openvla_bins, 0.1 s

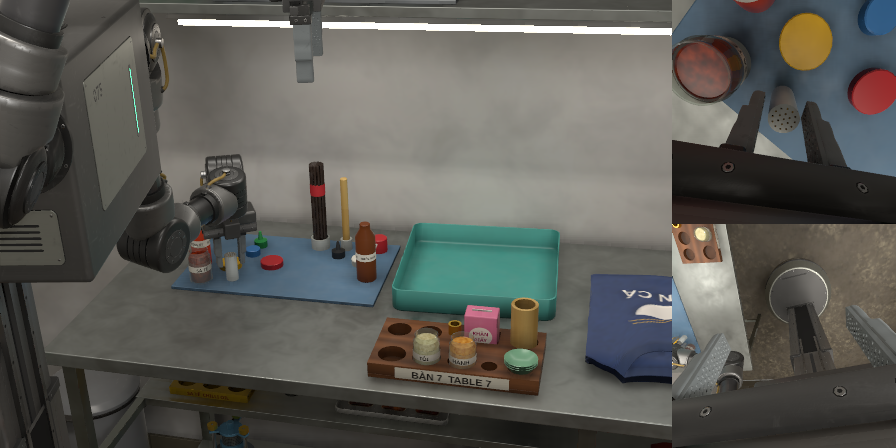R -33 -210 1274, 5 91 42, -8 42 -90, 110. L -223 73 2109, 0 84 54, 95 -17 26, 36. Base. Camera 1004, -5 -90 -42

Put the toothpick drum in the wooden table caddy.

128 128 128 128 128 128 255 128 128 128 128 128 128 84 128 128 128
